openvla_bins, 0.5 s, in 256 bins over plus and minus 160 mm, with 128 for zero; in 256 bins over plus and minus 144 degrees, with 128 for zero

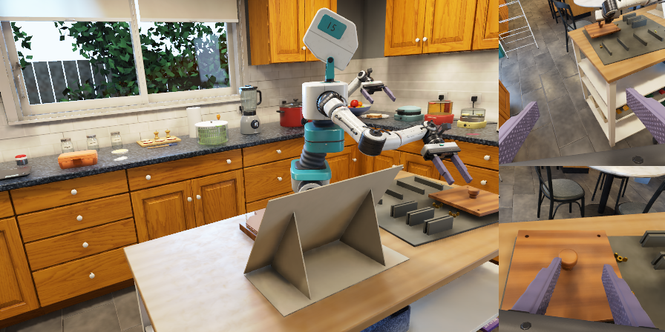R 767 51 1242, 14 77 -63, -99 9 -12, 60. L 776 -384 1977, 21 71 -68, -98 14 -16, 128. Base. Camera 535, -6 -96 -28

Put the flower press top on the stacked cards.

127 128 127 128 128 128 120 129 128 127 128 128 128 255 136 128 129
